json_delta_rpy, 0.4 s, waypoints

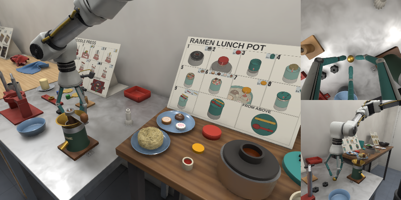R 406 167 35, 0 1 -100, -86 -52 0, 36, tips 0 -24 199, 21 12 199, -22 12 199. Camera 85 -437 441, 72 51 -47, 58 -81 0

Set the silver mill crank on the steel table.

{"arm": {"position": {"x": -13.0, "y": -17.8, "z": 67.9}, "rotation": {"roll": 1.3, "pitch": 0.6, "yaw": -16.4}, "grip": 0.22, "thumb": {"thumb_x": 0.0, "thumb_y": -1.6, "thumb_z": 0.0}, "index": {"index_x": 0.4, "index_y": 0.3, "index_z": 0.1}, "middle": {"middle_x": -0.3, "middle_y": 0.3, "middle_z": 0.1}}}
